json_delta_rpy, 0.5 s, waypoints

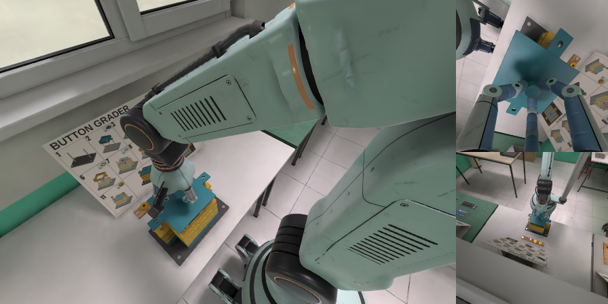R 266 53 192, 6 1 -100, 100 1 6, 19, tips 0 -16 146, 16 10 146, -15 9 145. Base. Camera 27 150 631, 41 -50 -77, -77 -63 0

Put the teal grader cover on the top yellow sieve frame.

{"arm": {"position": {"x": -0.2, "y": -0.3, "z": -13.2}, "rotation": {"roll": -0.1, "pitch": -0.2, "yaw": 0.3}, "grip": 0.15, "thumb": {"thumb_x": 0.0, "thumb_y": 28.6, "thumb_z": -17.9}, "index": {"index_x": -35.0, "index_y": -21.0, "index_z": -29.3}, "middle": {"middle_x": 33.6, "middle_y": -19.7, "middle_z": -28.2}}, "base": {"forward": 0.0, "left": 0.3, "turn_left": 0.0}}
